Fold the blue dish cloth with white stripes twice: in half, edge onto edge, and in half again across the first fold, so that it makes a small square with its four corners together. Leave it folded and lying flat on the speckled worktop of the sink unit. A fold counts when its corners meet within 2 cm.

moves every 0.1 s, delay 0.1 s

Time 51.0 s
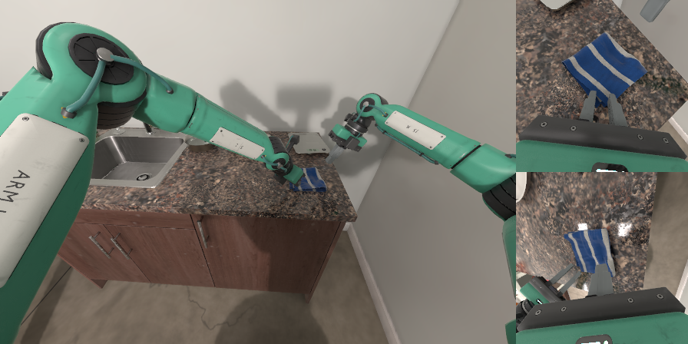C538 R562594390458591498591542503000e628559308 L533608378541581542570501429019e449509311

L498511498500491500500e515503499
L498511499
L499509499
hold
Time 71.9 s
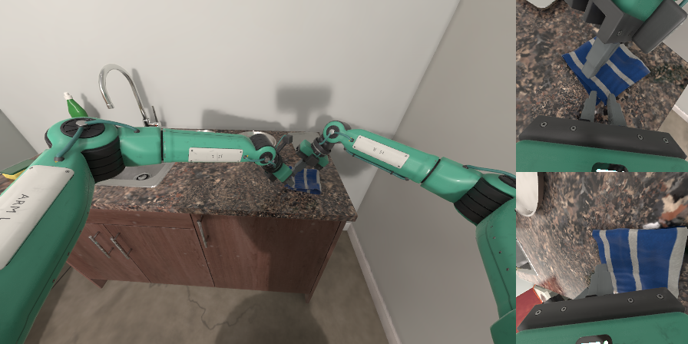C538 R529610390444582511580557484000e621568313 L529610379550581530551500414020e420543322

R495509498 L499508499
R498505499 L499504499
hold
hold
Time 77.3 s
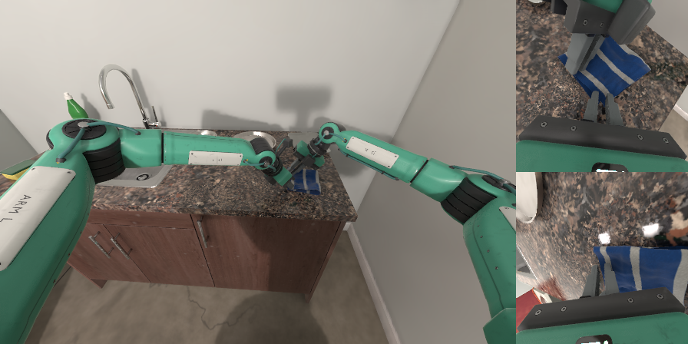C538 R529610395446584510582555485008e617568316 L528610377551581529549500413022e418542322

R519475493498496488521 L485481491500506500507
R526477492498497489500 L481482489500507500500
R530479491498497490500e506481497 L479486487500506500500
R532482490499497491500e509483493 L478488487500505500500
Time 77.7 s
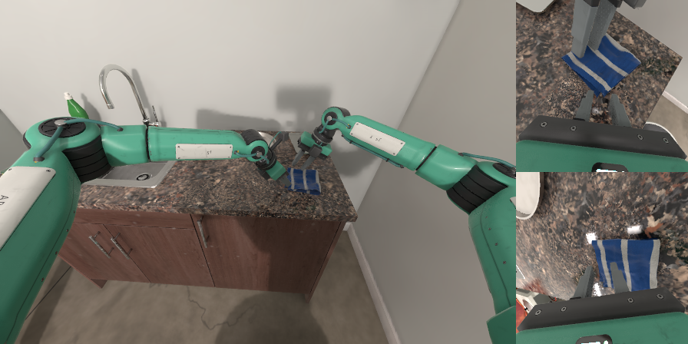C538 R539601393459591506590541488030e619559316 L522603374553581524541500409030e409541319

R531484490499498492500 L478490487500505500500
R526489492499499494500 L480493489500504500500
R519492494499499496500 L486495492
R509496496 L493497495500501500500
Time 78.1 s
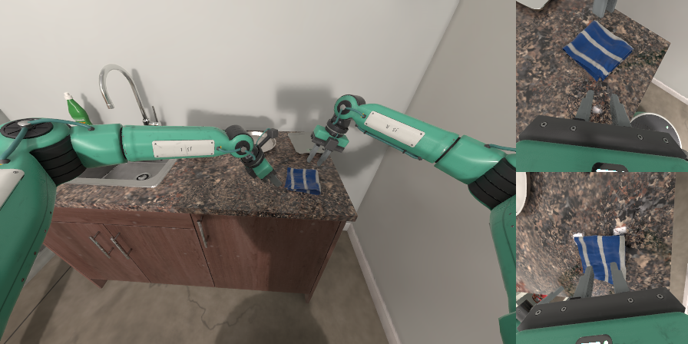C538 R551595390468595504594532490030e624555312 L514599370555581521535501406030e400540317

R503498498
hold
L499500499
hold
hold
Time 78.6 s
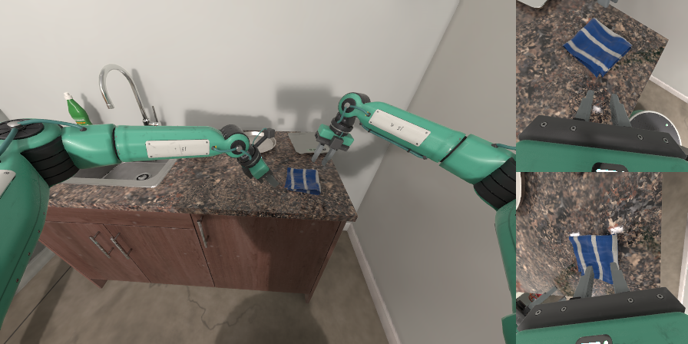C538 R552594389469595503595531490030e624555312 L513599369555581521535500406030e400540316

hold
R499499498
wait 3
R504491498500500500504 L494492495500500500504
R509484496500500500510 L489484491500500500510
R514476495 L485476486e485488491
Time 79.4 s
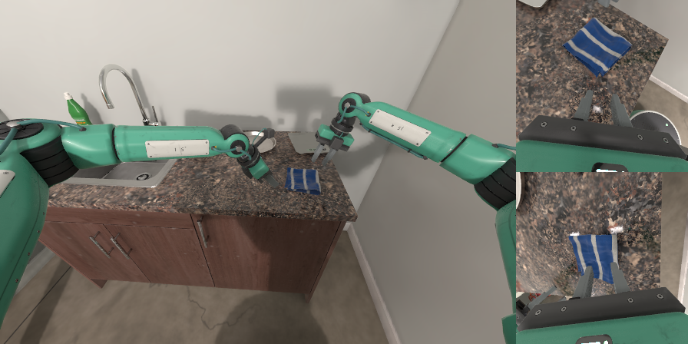C538 R554593389469595503595531490040e625554311 L511597368555581521535500406040e397538315

R516473494 L483474484e483486489
R515476495 L484477487e485489490
R511483496 L488483490e489494493
R505491498 L494491495e495499497
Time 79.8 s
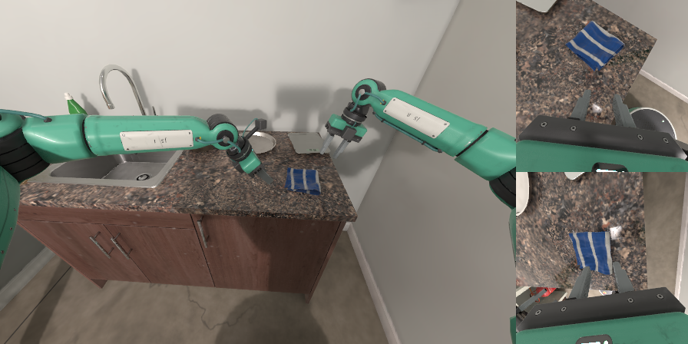C538 R560583388469595503595531490040e628551309 L505588363555581521535501406040e391533311

L498497498e499501500
hold
hold
hold
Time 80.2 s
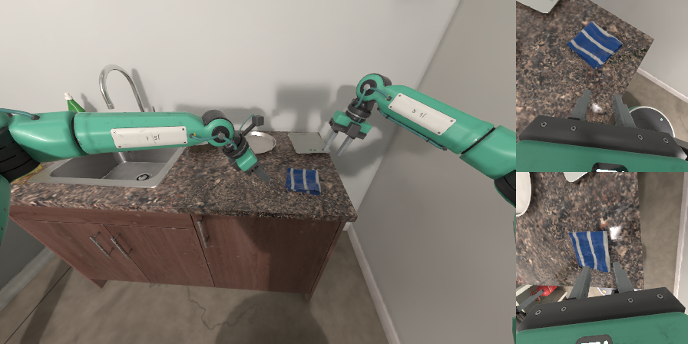C538 R561582387469595503595531490040e628551308 L505587362555581521535500406040e391533310

hold
hold
hold
hold
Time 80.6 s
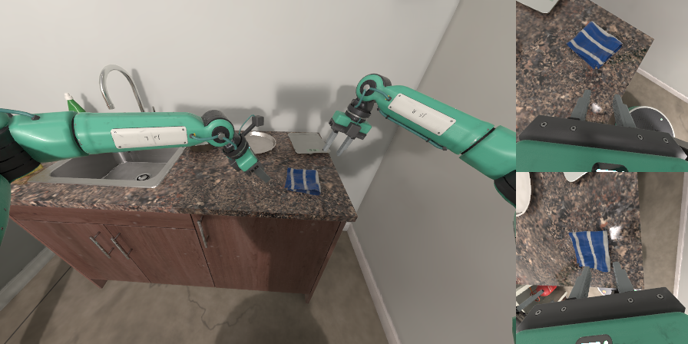C538 R561582387469595503595531490040e628551308 L505587362555581521535500406040e391533310

hold
hold
hold
hold
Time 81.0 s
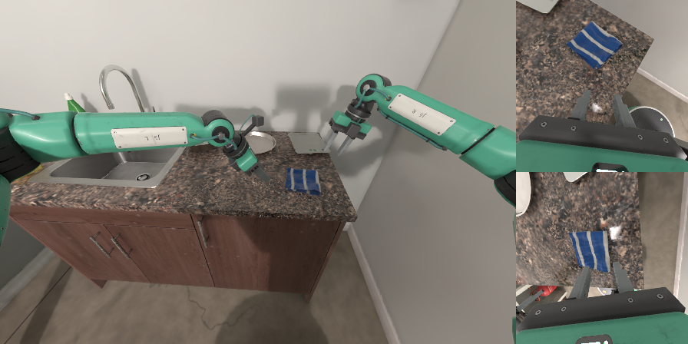C538 R561582387469595503595531490040e628551308 L505587362555581521535500406040e391533310

done
